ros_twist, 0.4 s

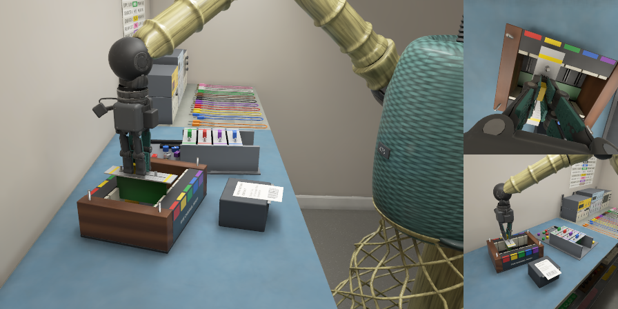R 820 89 151, -1 0 -100, -33 -94 0, 11. Base. Camera 708 902 511, -11 -92 -38, -99 10 4

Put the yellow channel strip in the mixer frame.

twist: {linear: {x: -0.001, y: 0.001, z: -0.072}, angular: {x: 0.00, y: 0.00, z: 0.00}}
gripper: {position: 0.000}
cmd_vel: {linear: {x: 0.000, y: 0.000}, angular: {z: 0.000}}
